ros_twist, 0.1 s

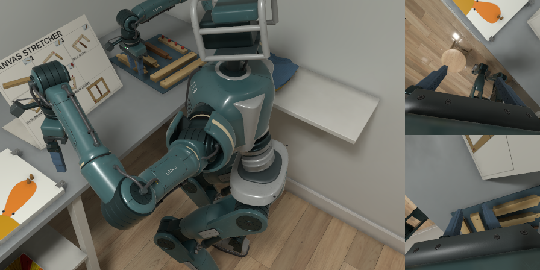R 438 -205 895, -5 -10 -99, 88 -48 0, 44. L 329 381 1072, 0 0 -100, 26 -97 0, 110. Base. Camera -139 901 1772, 18 -69 -70, -95 -31 6

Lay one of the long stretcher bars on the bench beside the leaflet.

right_twist: {linear: {x: -0.043, y: -0.080, z: -0.003}, angular: {x: 0.01, y: -0.02, z: -1.57}}
right_gripper: {position: 0.044}
left_twist: {linear: {x: 0.000, y: 0.000, z: 0.000}, angular: {x: 0.00, y: 0.00, z: 0.00}}
left_gripper: {position: 0.110}
cmd_vel: {linear: {x: 0.000, y: 0.000}, angular: {z: 0.00}}
